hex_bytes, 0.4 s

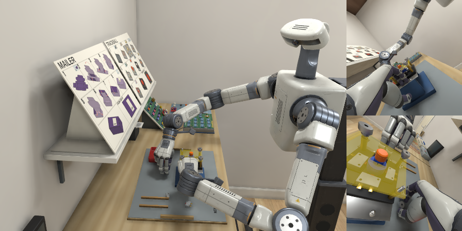R -13 696 1126, 0 100 0, -35 0 -94, 21, tips 14 28 124, 24 64 125, 5 64 125, -10 43 56, -22 41 51. L 87 644 1010, 1 81 59, -4 59 -81, 29, tips 15 -25 125, 24 -68 126, 6 -69 125, -10 -40 66, -21 -39 60. Base. Camera 1579, 1 36 93, 100 -2 0

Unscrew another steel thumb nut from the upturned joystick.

83F7DD48D7FB7F46B1B4880C8137FF80080080080D80A7FE8027EC84A80C7F0836800800800800800800DC8800800800800800800800800800800800800800800800800800800
